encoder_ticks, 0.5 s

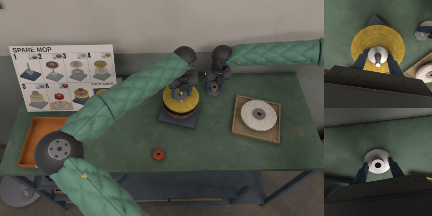R joints 113 36 -118 99 -74 73 -112, 810 -152 20, 0 0 -100, -20 -98 0, 56. L joints 116 31 -107 102 110 -82 55, 752 49 135, 0 0 -100, -20 -98 0, 55. Torso joints 454. Camera 196 329 1007, 50 -18 -85, -35 -94 -1
3334,2453,701,3170,1209,2883,770,56,3365,2400,827,3209,3302,1112,2674,55,454

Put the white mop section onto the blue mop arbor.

3400,2486,721,3209,1250,2938,773,76,3403,2399,850,3185,3342,1068,2658,45,454
